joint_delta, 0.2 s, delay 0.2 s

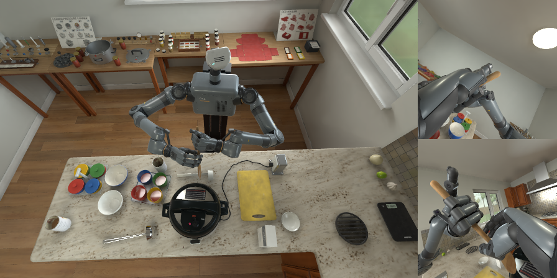R joints 41 66 -20 117 131 -35 10, 527 -37 435, -23 89 -39, 76 42 50, 23, tips 17 27 124, 25 67 124, 6 67 125, -14 67 121. L joints 49 44 -23 118 131 -35 25, 440 -81 506, -60 -80 -7, -70 56 -44, 0, tips 66 -95 80, 25 -46 57, 6 -44 53, -14 -42 47. Torso joints 782. Base. Camera 922 70 1272, -51 -7 -86, -11 99 -1

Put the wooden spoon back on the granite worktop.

R500500500500500500500484t500509500i500493500m500490500r500491500 Lt500500500i500498499m500497500r500498499 B500500500
